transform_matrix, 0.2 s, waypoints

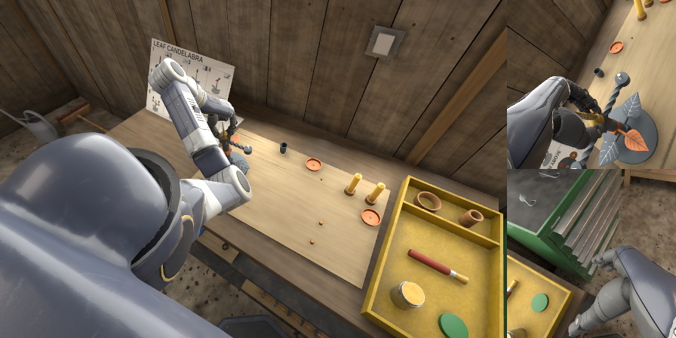R 288 -407 204, 51 47 -72, 33 -88 -34, 96, tips 15 -12 123, 21 106 124, 4 106 125, -13 107 122, -28 104 102. L 443 479 178, 0 0 -100, -90 43 0, 13, tips 17 -31 124, 24 -59 126, 6 -58 125, -10 -43 56, -22 -42 51. Base. Head 41 51. Camera 90 49 689, 47 41 -78, 66 -75 0
right matrix: 0.797 0.330 0.506 0.288 0.065 -0.880 0.471 -0.407 0.600 -0.342 -0.723 0.204; gripper: 0.096; thumb: 0.015 -0.012 0.123; index: 0.021 0.106 0.124; middle: 0.004 0.106 0.125; ring: -0.013 0.107 0.122; little: -0.028 0.104 0.102
left matrix: -0.430 -0.903 0.001 0.443 -0.903 0.430 -0.001 0.479 0.000 -0.002 -1.000 0.178; gripper: 0.013; thumb: 0.017 -0.031 0.124; index: 0.024 -0.059 0.126; middle: 0.006 -0.058 0.125; ring: -0.010 -0.043 0.056; little: -0.022 -0.042 0.051
base: 0.000 0.000 0.000
head: 0.716 0.898

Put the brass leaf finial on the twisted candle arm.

right matrix: 0.797 0.330 0.506 0.288 0.066 -0.880 0.470 -0.407 0.601 -0.342 -0.723 0.204
left matrix: -0.691 -0.722 0.002 0.442 -0.722 0.691 0.005 0.481 -0.005 0.002 -1.000 0.178; gripper: 0.001; thumb: 0.015 -0.041 0.121; index: 0.023 -0.052 0.123; middle: 0.006 -0.052 0.123
head: 0.715 0.898
